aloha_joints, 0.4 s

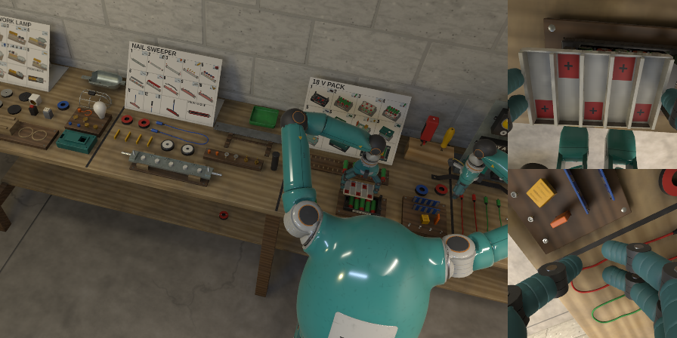R joints 99 89 -63 115 -73 96 -105, 424 -300 166, 0 0 -100, 91 -41 0, 15, tips 0 -17 145, 12 16 147, -12 16 147. L joints 127 51 -94 114 -71 74 -4, 400 47 109, 0 1 -100, 2 -100 -1, 108, tips 0 65 146, 12 -60 147, -12 -60 147. Torso joints 438. Base. Camera -785 262 1485, 64 11 -76, 23 -97 6
[2.215, 0.883, -1.639, 1.984, -1.243, 1.291, -0.070, 0.86, 0.000, 0.065, 0.146, 0.012, -0.060, 0.147, -0.012, -0.060, 0.147, 1.736, 1.558, -1.100, 2.010, -1.281, 1.675, -1.828, 0.12, 0.000, -0.017, 0.145, 0.012, 0.016, 0.147, -0.012, 0.016, 0.147, 0.438, 0.000, 0.000, 0.000]

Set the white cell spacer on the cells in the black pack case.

[2.196, 0.775, -1.634, 1.959, -1.271, 1.260, -0.011, 0.74, 0.000, 0.056, 0.147, 0.012, -0.053, 0.148, -0.012, -0.053, 0.148, 1.736, 1.559, -1.099, 2.011, -1.280, 1.674, -1.829, 0.12, 0.000, -0.017, 0.145, 0.012, 0.015, 0.147, -0.012, 0.015, 0.147, 0.438, 0.000, 0.000, 0.000]
